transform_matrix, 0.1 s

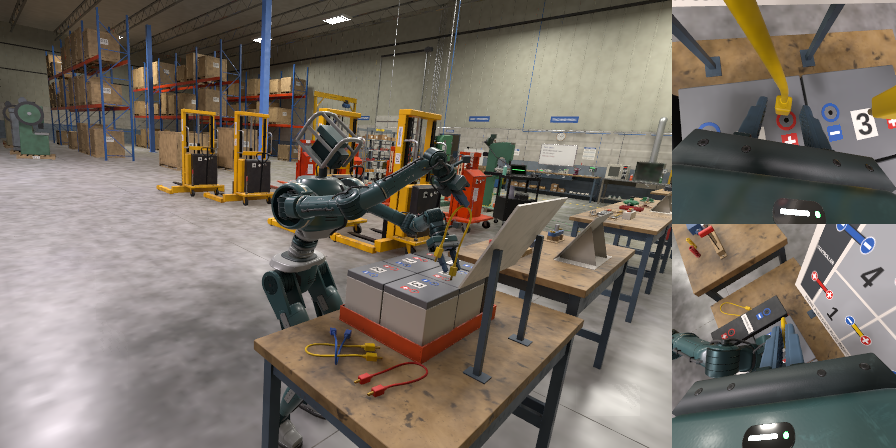R 632 0 489, 38 61 -70, 85 -53 0, 6. L 620 3 250, 54 -34 -77, -55 -84 -2, 46. Base. Camera 951 -1307 665, -53 82 -22, 83 55 7
right matrix: 0.371 0.846 0.383 0.632 0.588 -0.533 0.609 0.000 0.719 0.000 -0.695 0.489; gripper: 0.006
left matrix: 0.640 -0.549 0.538 0.620 -0.434 -0.835 -0.337 0.003 0.634 -0.018 -0.773 0.250; gripper: 0.046
base: 0.000 0.000 0.000

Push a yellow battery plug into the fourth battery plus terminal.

right matrix: 0.371 0.847 0.382 0.631 0.589 -0.532 0.608 0.000 0.718 -0.001 -0.696 0.490; gripper: 0.000
left matrix: 0.638 -0.549 0.541 0.628 -0.434 -0.836 -0.337 0.000 0.637 -0.019 -0.771 0.248; gripper: 0.042
